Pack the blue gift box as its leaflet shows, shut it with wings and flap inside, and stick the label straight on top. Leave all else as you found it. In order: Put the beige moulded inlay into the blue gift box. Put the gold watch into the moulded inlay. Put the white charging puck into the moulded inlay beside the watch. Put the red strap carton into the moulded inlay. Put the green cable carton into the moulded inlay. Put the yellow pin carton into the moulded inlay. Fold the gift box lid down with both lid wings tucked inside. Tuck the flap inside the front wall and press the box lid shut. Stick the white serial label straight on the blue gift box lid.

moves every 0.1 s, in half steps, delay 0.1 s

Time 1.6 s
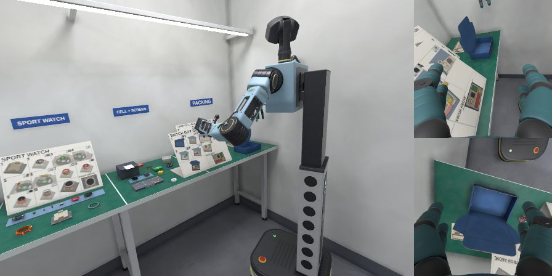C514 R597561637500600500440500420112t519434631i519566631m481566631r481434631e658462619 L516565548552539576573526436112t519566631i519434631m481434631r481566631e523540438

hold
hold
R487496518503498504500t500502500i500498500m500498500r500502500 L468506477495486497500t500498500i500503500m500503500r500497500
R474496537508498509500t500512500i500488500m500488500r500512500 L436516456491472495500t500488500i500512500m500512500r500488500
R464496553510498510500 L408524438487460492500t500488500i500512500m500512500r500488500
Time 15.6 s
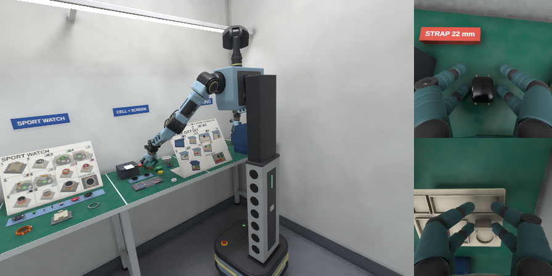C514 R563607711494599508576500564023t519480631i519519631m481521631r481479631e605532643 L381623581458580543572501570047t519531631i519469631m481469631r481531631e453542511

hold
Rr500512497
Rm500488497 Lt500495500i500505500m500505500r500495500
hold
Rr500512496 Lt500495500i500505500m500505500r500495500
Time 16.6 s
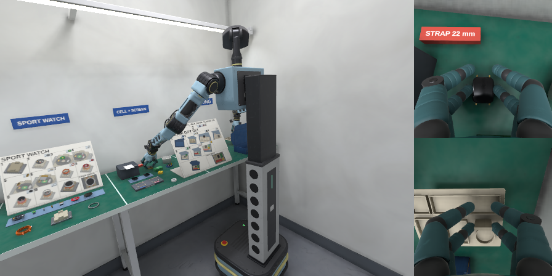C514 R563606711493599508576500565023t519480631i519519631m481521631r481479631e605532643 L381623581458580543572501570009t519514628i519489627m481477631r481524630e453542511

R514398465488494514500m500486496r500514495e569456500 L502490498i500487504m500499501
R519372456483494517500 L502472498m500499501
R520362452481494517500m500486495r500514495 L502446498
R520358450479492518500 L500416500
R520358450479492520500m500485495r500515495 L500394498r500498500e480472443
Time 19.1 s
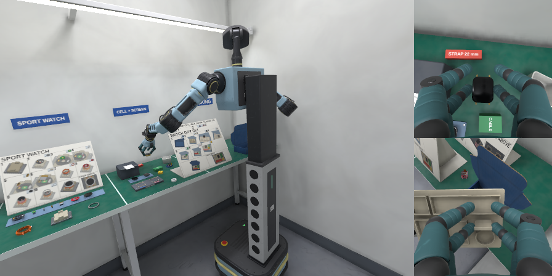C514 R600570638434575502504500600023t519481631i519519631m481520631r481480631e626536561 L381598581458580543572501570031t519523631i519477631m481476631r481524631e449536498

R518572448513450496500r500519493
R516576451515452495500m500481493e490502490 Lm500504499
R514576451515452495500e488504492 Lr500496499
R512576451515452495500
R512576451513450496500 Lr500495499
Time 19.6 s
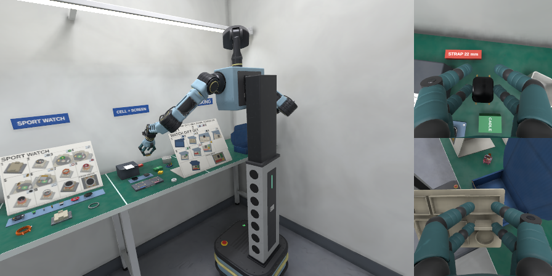C514 R603585627438578489470490595023t519481631i519519631m481520631r481480631e625536559 L381598581458580543572501570031t519523631i519477631m481476631r481524631e449536498

R515570457515450495500
R517560469515450495500m500480493
R517546481515452495500
R517528493515452493500m500480492r500520492 Lm500505498
R515514504517452491500
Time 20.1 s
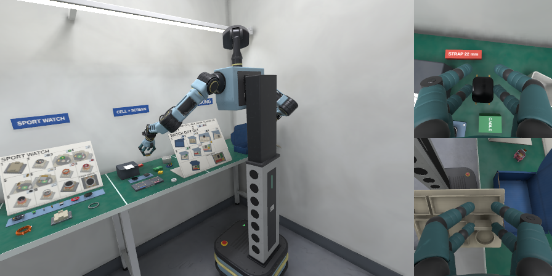C514 R606597621446581477440482578023t519481631i519519631m481520631r481480631e627535560 L381598581458580543572501570031t519523631i519477631m481476631r481524631e449536498

R514504510517452491500
R515498516517454491500
R513496518517454491500
R513496518517454493500m500479492r500521492
R509496517517452493500
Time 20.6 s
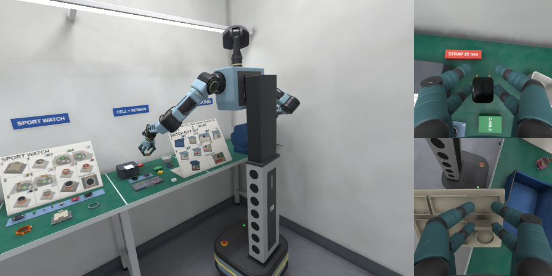C514 R609597624460587471417479551023t519481631i519519631m481520631r481480631e632533565 L381598581458580543572501570031t519523631i519477631m481476631r481524631e449536498

R503496516517452493500 Lm500505499r500495499
R494496515517452493500
R482498513519454493500
R465500508519454495500
R448502505519454495500
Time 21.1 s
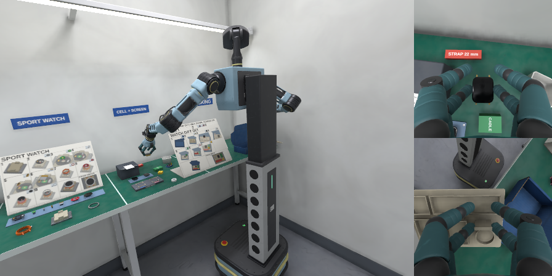C514 R606597627476593472403479515023t519481631i519519631m481520631r481480631e636531569 L381598581458580543572501570031t519523631i519477631m481476631r481524631e449536498

R437504500520452497500m500478491r500522491
R433506499520452497500 Lr500494499
R431506498518452497500 Lm500505500
R430506496518454497500e500510524
R431506498518454497500
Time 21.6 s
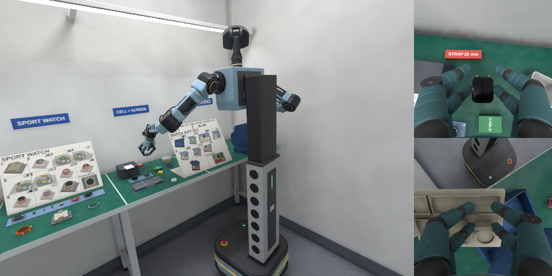C514 R594599627487596477403483483023t519481631i519519631m481520631r481480631e637531574 L381598581458580543572501570031t519523631i519477631m481476631r481524631e449536498

R433508501520454497500
R439512508520454497500m500477491r500523491
R444518516520452497500
R454526526518452497500
R465526530516460499500 Lm500506498
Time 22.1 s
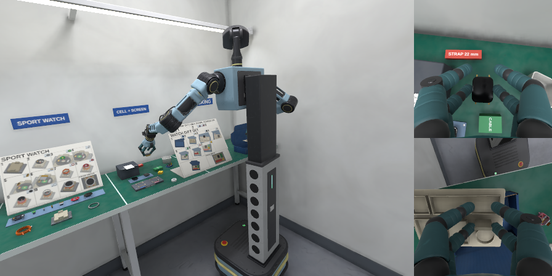C514 R582602630496599487414490450023t519481631i519519631m481520631r481480631e637534583 L381598581458580543572501570031t519523631i519477631m481476632r481524631e449536498

R479518522510474500500
hold
Rr500523490
Rm500476490
Rr500524490
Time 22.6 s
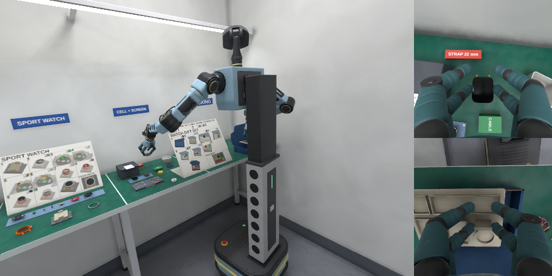C514 R579604633498600491420493440023t519481631i519519631m481520631r481480631e637535588 L381598581458580543572501570031t519523631i519477631m481476631r481524631e449536497

hold
Rt500498500i500502500m500478491r500522491
R489500494t500497500i500503500m500479491r500521491 Lm500506498r500495498
R471500487
R454502481t500499500m500480491r500520491
R448504478500498500500e474530513
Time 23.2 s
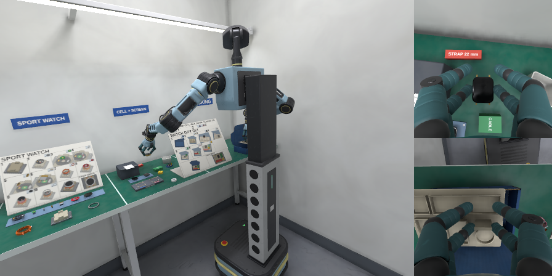C514 R575604632498600491420493440028t519478631i519522631m481520631r481480631e635537589 L381598581458580543572501570031t519523631i519477631m481476631r481524631e449536498

R457514483r500520491e473528509 Lm500506499
R472526489m500481492 Lr500494499
R487536494r500519492
R495542497
R500544498m500482493
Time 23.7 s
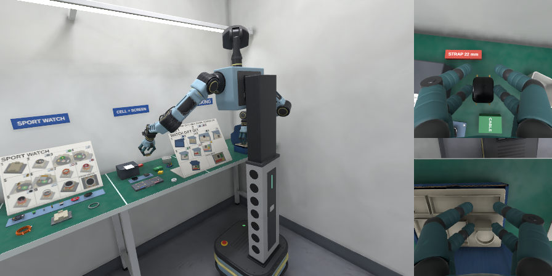C514 R569610630498600491421493440028t519478631i519522631m481520631r481480631e631541590 L381598581458580543572501570031t519523631i519477631m481476631r481524631e449536497

R502542498r500518493
R502538500
R502532500m500483493 Lr500493499
R502524500
Rr500517494
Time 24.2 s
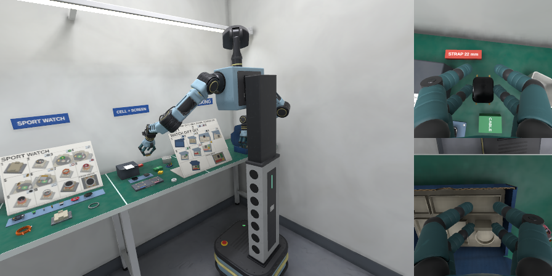C514 R569618630498600491421493440028t519478631i519522631m481520630r481480631e630543590 L381598581458580543572501570031t519523631i519477631m481476631r481524631e449536497

Rm500483494
R502500498m500484494 Lm500506499
Rr500516494
hold
Rt500494500i500506500m500491496r500510495 Lm500506499
Rm500492497r500508496
Rm500494497r500507496
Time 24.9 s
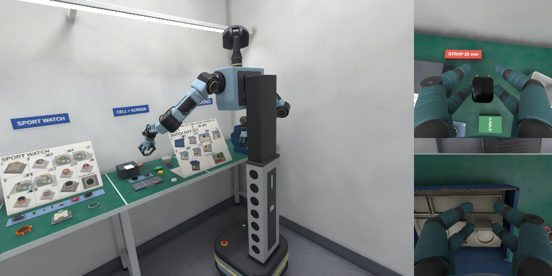C514 R569618629498600491421493440036t519474631i519526631m481521630r481479630e630543590 L381598581458580543572501570031t519523631i519477631m481476631r481524631e449536497

Rm500495498r500506497 Lr500494498
Rm500496498r500505498
Rm500497499r500503499
Rm500498499r500502499
Rm500499500r500501500 Lm500507498
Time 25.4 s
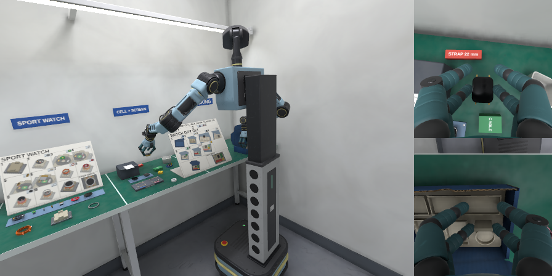C514 R569618629498600491421493440040t519472631i519528631m481522630r481479629e630543590 L381598581458580543572501570031t519523631i519477631m481476631r481524631e449536497

Rm500501500r500499500
Rr500499501
Rm500502501r500498501
Rm500503501r500497501
Rm500505501r500496501
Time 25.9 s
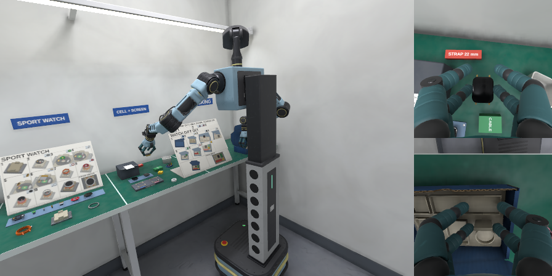C514 R569618629498600491421493440040t519472631i519528631m481523630r481477630e630543590 L381598581458580543572501570031t519523631i519477631m481476631r481524631e449536497

Rr500496501
hold
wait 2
Rr500499500
R502496500t500498500i500501500m500502500r500498500 L503492495502500502500
R502476500 L509460482508492509500
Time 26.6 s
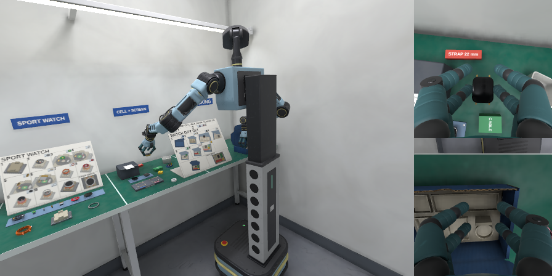C514 R569618629498600491421493440040t519472631i519528631m481528631r481472631e630543590 L381598581458580543572501570031t519523631i519477631m481476631r481524631e449536497

R504450497 L516422465515482518500
R510420488i500501500r500499500e522480488 L525392453522476525500
R517404479 L530378448523474529500r500493499
R517424479 L530372450518472521500e517466418
L526370451510472510500m500506498
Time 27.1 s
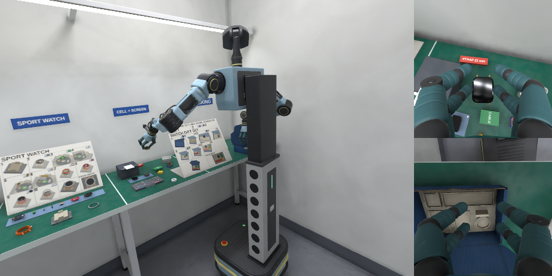C514 R571603627497600492421493440043t519470631i519529631m481529631r481471631e634539588 L385576571439566544559500581031t519523631i519476631m481476631r481524631e452532480

R506484497 L523370454499470492500
L523372454490470479500
L525372453485472470500
L525380453483474468500e463450508
R502500498 L520410464486482476500
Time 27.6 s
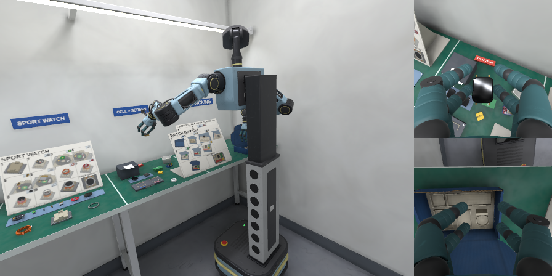C514 R571602627498600491421493440043t519470631i519529631m481529631r481471631e635538588 L389553563441575529543499590031t519524631i519476631m481476631r481524631e448522475

L513450480491490485500
hold
hold
L502498498
hold
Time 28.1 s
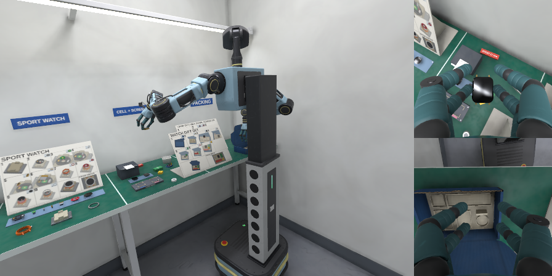C514 R571602627498600491421493440043t519470631i519529631m481529631r481471631e635538588 L390547560445580524539500592031t519524631i519476631m481476631r481524631e446519476

Lr500494498 B499499498
B497498493
B494495485
Lm500507499 B491492476
B487489467
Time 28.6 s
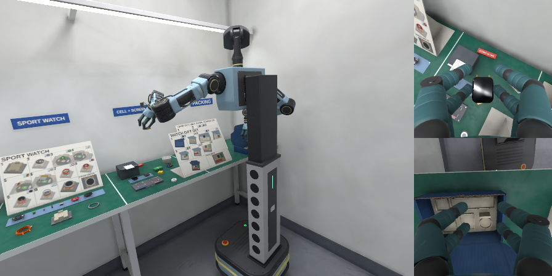C514 R577602625498600491418493443043t519470631i519529631m481529631r481471631e640538584 L394548566446580526543500590031t519524631i519476631m481476631r481524631e446519480

B484487460
B481485452
B479483445
B476481439
B473480434
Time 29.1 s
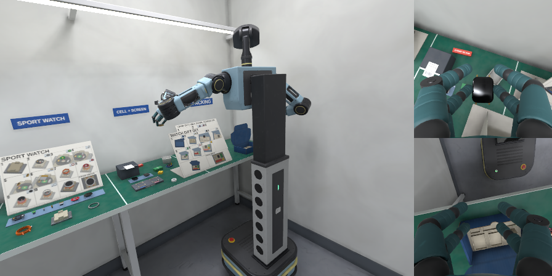C514 R606602618496600492409493458043t519470631i519529631m481529631r481471631e659538566 L415547592452580535559500581031t519524631i519476631m481476631r481524631e451519499

B471478428
B469477423
B468475420
B466475418
B466474416
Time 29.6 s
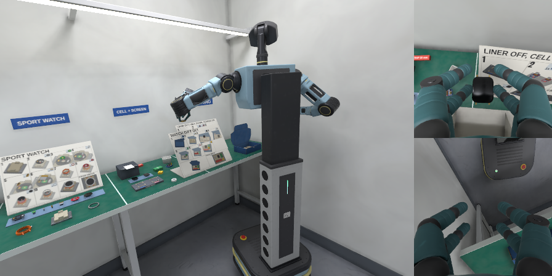C514 R646602596494600493401493485043t519470631i519529631m481529631r481471631e683538531 L456547625463580547579500562031t519524631i519476631m481476631r481524631e464519524

B465474414
B465474413
B465475414
B466475416
B467475419
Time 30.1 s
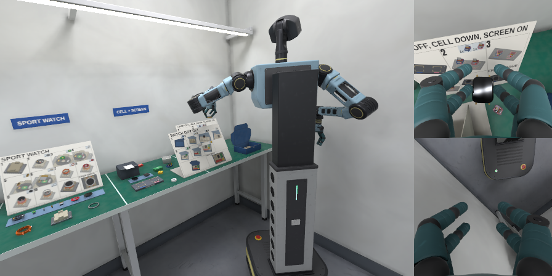C514 R682602559492600496402493516043t519470631i519529631m481529631r481471631e696538486 L509547645479580556594500534031t519524631i519476631m481476631r481524631e486519548

B468476422
L500498498r500493498 B470477425
B472479430
B474480435
B477482441
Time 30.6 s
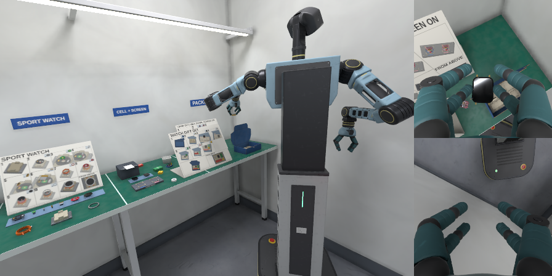C514 R702602521491600498409493542043t519470631i519529631m481529631r481471631e697538447 L558547649495580560600500508031t519524631i519476631m481476631r481524631e510519561

Lr500493499 B479484448
B482486456
Lm500507498 B485488463
B489490470
B492493479
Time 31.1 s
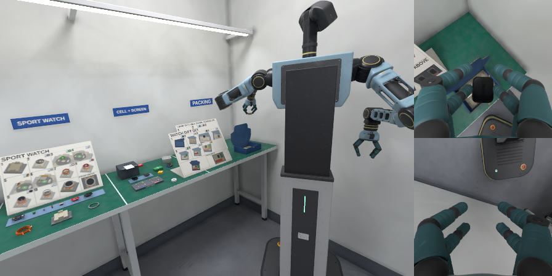C514 R709602495491600500417493556043t519470631i519529631m481529631r481471631e692538424 L588547645505580560600500492031t519524631i519476631m481476631r481524631e526519566

B495496488
hold
Lm500506498r500493498
hold
hold
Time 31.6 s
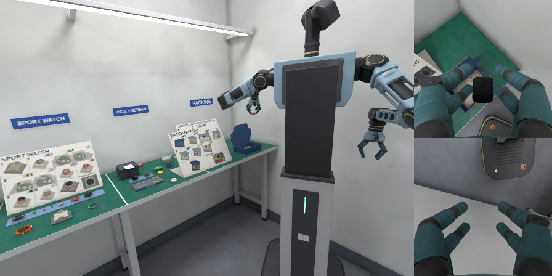C514 R709602493491600499418493557043t519470631i519529631m481529631r481471631e691538421 L590547645506580559600500491031t519524631i519476631m481476631r481524631e528519567

hold
hold
hold
hold
hold
L498504502502496500500
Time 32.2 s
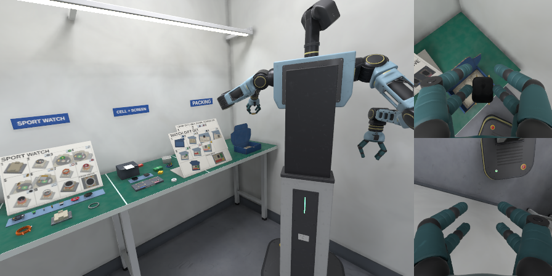C514 R709602493491600500418493557043t519470631i519529631m481529631r481471631e691538421 L590547645506580560600500491031t519524631i519476631m481476631r481524631e528519567

L497514509504490497500e514526498
L493532519505478493500e531556493
L486558525506464489500e550584483
L478586524506450489500r500494498e570606470
L469614511503440491500e588620457
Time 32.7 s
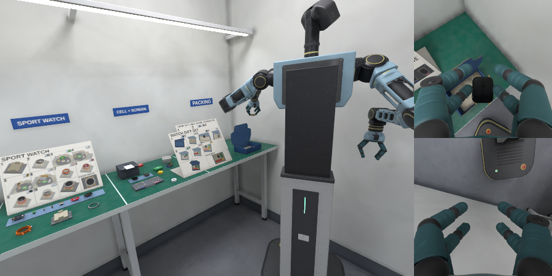C514 R709602493491600500418493557043t519470631i519529631m481529631r481471631e691538421 L589553648501579562600496503031t519524631i519476631m481476631r481524631e534531564

L464638490499432494500m500507498e602622442
L463650464494430499500m500507499e610614429
L468650441489434504500e609596425
L475636427487442508500e601574426
L484610430488456510500e583552437
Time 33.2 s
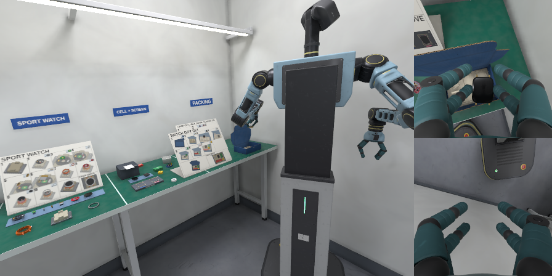C514 R709602493491600500418493557043t519470631i519529631m481529631r481471631e691538421 L581583643475581552587495550031t519524631i519476631m481476631r481524631e554552551

L491574445491470510500e557532456
hold
L497516484
hold
Lr500494499
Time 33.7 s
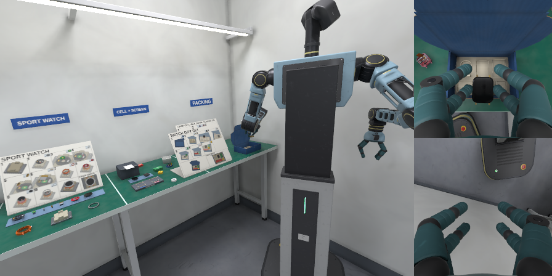C514 R709602493491600500418493557043t519470631i519529631m481529631r481471631e691538421 L579593636465582545580500561031t519524631i519476631m481476631r481524631e561556545

hold
L498498498
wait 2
L498498498
hold
L498498498
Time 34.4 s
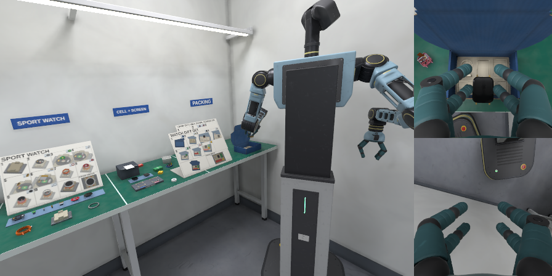C514 R709602493491600500418493557043t519470631i519529631m481529631r481471631e691538421 L579593636465582545579500561031t519524631i519476631m481476631r481524631e561556545

Lr500493498
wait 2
L490532512
L478566526500498498500r500493499
L463592545
L454596554
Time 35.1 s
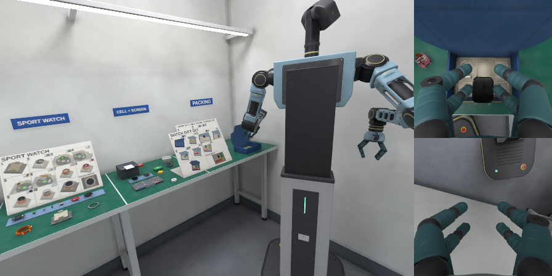C514 R709602493491600500418493557043t519470631i519529631m481529631r481471631e691538421 L576601640465582545579501561031t519524631i519476631m481476631r481524631e562556547

L463570543
L478538524
hold
Lm500506498
hold
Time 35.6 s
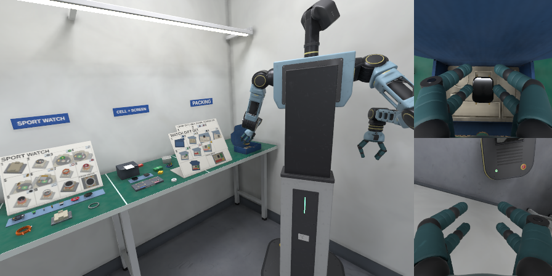C514 R709602493491600500418493557043t519470631i519529631m481529631r481471631e691538421 L572610646465582545579500562031t519524631i519476631m481476631r481524631e563554551

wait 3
L500500500
Lr500493498
hold
hold
L497516505500502502500r500493498
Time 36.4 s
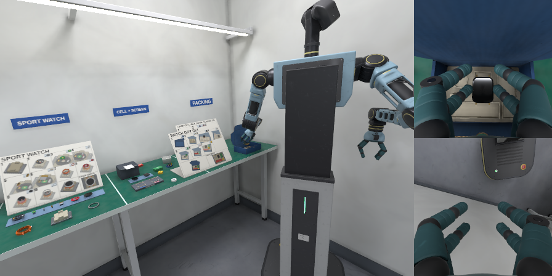C514 R709602493491600500418493557043t519470631i519529631m481529631r481471631e691538421 L572610646465582545579500561031t519524631i519476631m481476631r481524631e563554551

L492534512
L492546512
L495548507e507494515
L498542500m500507498
L499534496
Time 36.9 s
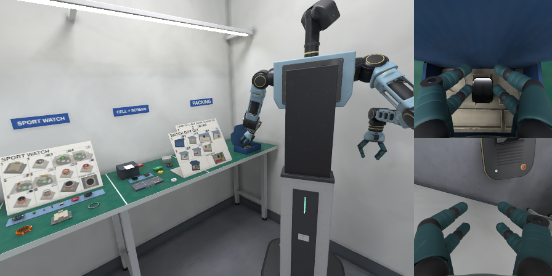C514 R709602493491600500418493557043t519470631i519529631m481529631r481471631e691538421 L571618648465582545579501561031t519524631i519476631m481476631r481523631e565554554

L499522496
hold
Lm500507499
hold
Lr500494498
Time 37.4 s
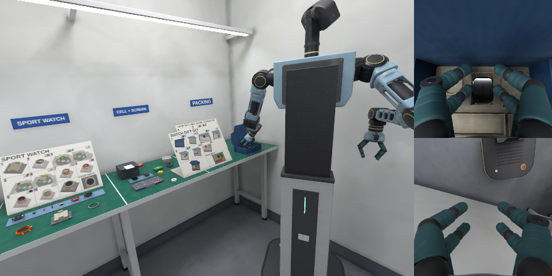C514 R709602493491600500418493557043t519470631i519529631m481529631r481471631e691538421 L571621648465582545579501561031t519524631i519476631m481476631r481523631e566553554

hold
Lm500508498
Lt500505501i500495500m500503499r500499499
Lm500502499r500500499
Lt500504500m500501499r500500499
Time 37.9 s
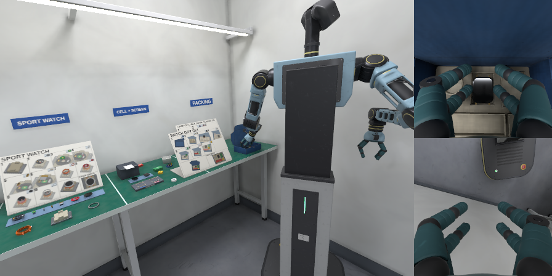C514 R709602493491600500418493557043t519470631i519529631m481529631r481471631e691538421 L571621648465582545579501561037t519527631i519474631m481476631r481525631e566553554

Lm500500499r500500499
Lm500499499r500500499
Lm500499500r500501500
Lm500498500
Lm500497501r500502501
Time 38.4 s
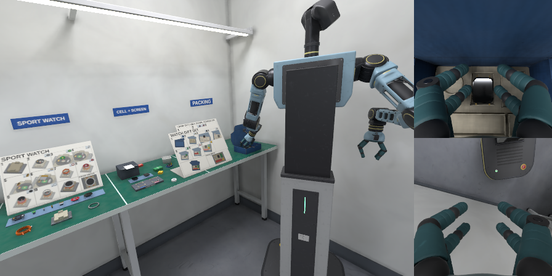C514 R709602493491600500418493557043t519470631i519529631m481529631r481471631e691538421 L571621648465582545579501561041t519528631i519472631m481474630r481526630e566553554

Lr500502501
Lr500502501
hold
hold
Lr500502500
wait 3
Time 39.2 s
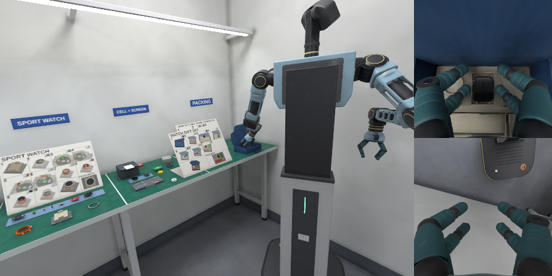C514 R709602493491600500418493557043t519470631i519529631m481529631r481471631e691538421 L571621648465582545579501561041t519528631i519472631m481472631r481528631e566553554

hold
R502498510503514506500 L500476498t500499500i500502500m500502500r500499500
R505496519504528511500 L502450498t500496499i500507499m500508498r500493499
R509496529505538517500 L509420490507506503500t500493499i500512498m500512497r500488498e482512467
R512494533507544519500 L513400482513514504500t500500501i500499500m500499500r500500501e479516449
R512494533507544519500 L514384473519520507500t500503501r500504501
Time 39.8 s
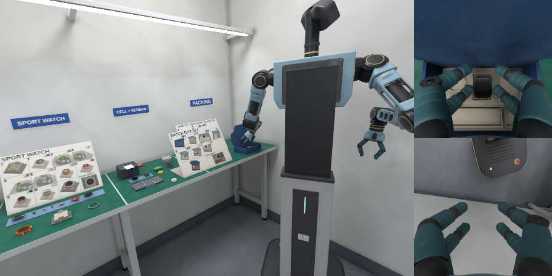C514 R710601498482598505433484572043t519470631i519529631m481529631r481471631e689542425 L573609646466580550582499557031t519525631i519478630m481478630r481522630e563555550

R512494533507544519500 L511372472524524508500
R509496531507544519500 L510366474526526510500m500496501
R510496533507544519500 L508364478526528512500e444496457
R510496533507544519500 L507364481526530512500e439490466
R510494533507544519500 L509364480526530510500e439484474
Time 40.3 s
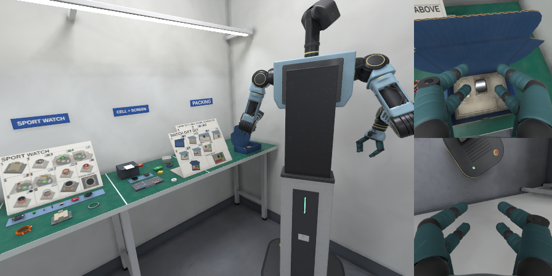C514 R712601504473595516458474587043t519470631i519529631m481529631r481471631e686548431 L575584642472569567591496542039t519528631i519473631m481473631r481527631e553556539

R510494533507544519500 L509362480519530507500e442480483
R510494533507544519500 L509360480513532504500e447476499
R510496533507544519500 L507358481502532502500e452472518
R510496533507544519500 L507358483492534499500e460470539
R510496533507546519500 L507358483486536498500e469466558
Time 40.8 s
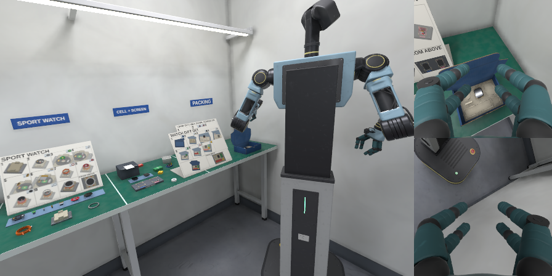C514 R714599512467590530490465593043t519470631i519529631m481529631r481471631e682552438 L577556639487563576598495521039t519528631i519473631m481473631r481527631e543551539

R509496531505546519500 L507358483484536499500e468456574
R510496533505544519500 L509358482481538497500e472448586
R509494531507544519500 L507364483481536497500e481444590
R508494533507544519500 L506400485488526498500
R509496529507542517500 L503442491
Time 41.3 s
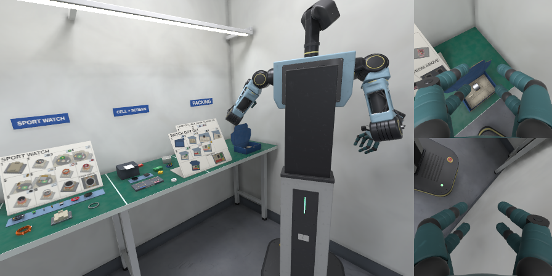C514 R717598519467583546528462588043t519470631i519529631m481529631r481471631e677555444 L579529635506572569600495497039t519528631i519472631m481473631r481527631e538542555

R506498521504530513500
hold
hold
hold
L499498496
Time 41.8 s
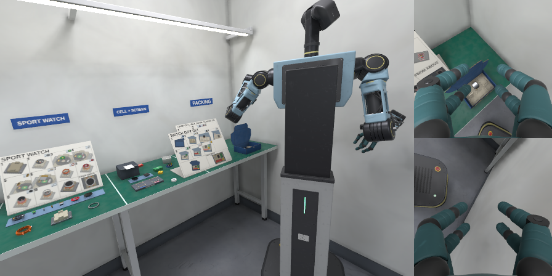C514 R717598522468581550538463584043t519470631i519529631m481529631r481471631e675556447 L579527635507572569600495495039t519528631i519472631m481473631r481527631e538540557

hold
B499501501
B497504503
B494509505
B491514509
B488519512
B485524515
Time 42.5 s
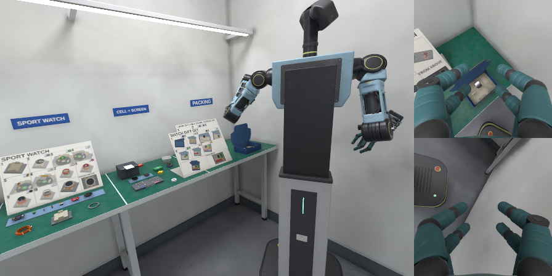C514 R712598523467581549537463585043t519470631i519529631m481529631r481471631e669556447 L571527634505572569600495497039t519528631i519472631m481473631r481527631e530541554

B482529518
B479533521
B476537523
B473541526
B470545528
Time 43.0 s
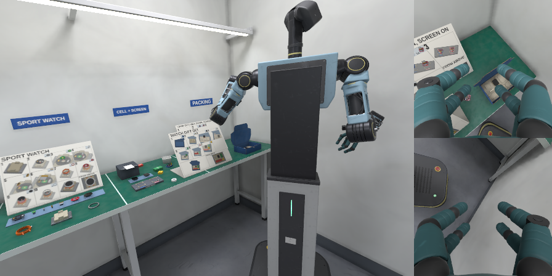C514 R686598528463581546530463588043t519470631i519529631m481529631r481471631e651556449 L536527627500572569600495506039t519528631i519472631m481473631r481527631e504541544

B468548531
B466551533
B464554535
B462556536
B461558537
